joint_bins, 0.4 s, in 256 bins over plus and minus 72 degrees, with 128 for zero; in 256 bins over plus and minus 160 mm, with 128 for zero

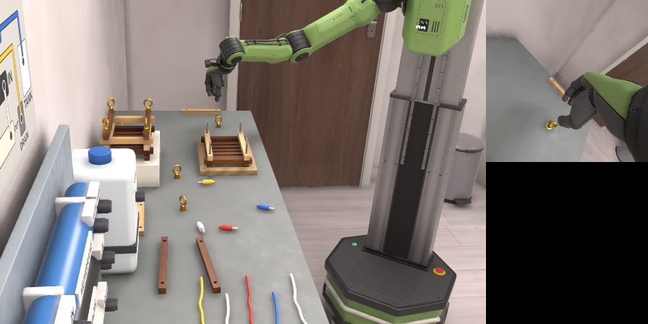R joints 28 47 64 -110 97, 405 -627 122, -6 -3 -100, -60 -80 6, 33, tips 15 23 124, 24 70 125, 6 71 125, -10 40 66. Torso joints 796. Base. Camera 2034 359 784, -80 -42 -43, -49 87 5

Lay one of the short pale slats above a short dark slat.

128 128 128 128 128 86 128 128 128 128 128 128 128 128 128 128 128 128 128 135 128 126
